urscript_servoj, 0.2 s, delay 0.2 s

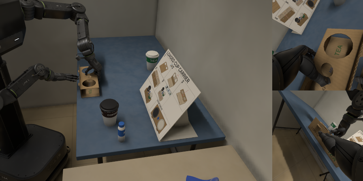R joints 32 18 -86 114 5 -56 39, 308 132 785, 11 17 -98, 51 83 21, 26, tips 47 87 63, 23 120 81, 3 131 81, -18 123 80, -33 101 74. L joints 70 62 -98 116 48 -62 69, 446 244 817, -26 -1 -96, -96 -5 26, 52, tips 16 8 102, 14 -77 107, 6 -37 62, -8 -34 56, -18 -33 49. Torso joints 719. Base. Camera 1059 -785 1550, -26 78 -57, 94 34 4
servoj([0.5672, 0.3182, -1.5029, 1.9928, 0.0896, -0.9815, 0.6825]) # right
rq_move(172) # right
set_thumb([0.047, 0.087, 0.063]) # right
set_index([0.023, 0.120, 0.081]) # right
set_middle([0.003, 0.131, 0.081]) # right
set_ring([-0.018, 0.123, 0.080]) # right
set_little([-0.033, 0.101, 0.074]) # right
servoj([1.2206, 1.0856, -1.7149, 2.0187, 0.8339, -1.0828, 1.2104]) # left
rq_move(90) # left
set_thumb([0.016, 0.008, 0.102]) # left
set_index([0.014, -0.077, 0.107]) # left
set_middle([0.006, -0.037, 0.062]) # left
set_ring([-0.008, -0.034, 0.056]) # left
set_little([-0.018, -0.033, 0.049]) # left
set_torso([0.719])
set_base([0.000, 0.000, 0.0000])

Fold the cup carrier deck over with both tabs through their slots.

servoj([0.5668, 0.3183, -1.5028, 1.9950, 0.0905, -0.9842, 0.6829]) # right
rq_move(174) # right
set_middle([0.004, 0.129, 0.085]) # right
set_ring([-0.016, 0.122, 0.082]) # right
set_little([-0.034, 0.103, 0.072]) # right
servoj([1.2203, 1.0857, -1.7151, 2.0186, 0.8326, -1.0822, 1.2104]) # left
rq_move(81) # left
set_thumb([0.018, 0.007, 0.103]) # left
set_index([0.013, -0.086, 0.105]) # left
set_little([-0.018, -0.034, 0.049]) # left
set_base([0.000, 0.000, -0.0005])
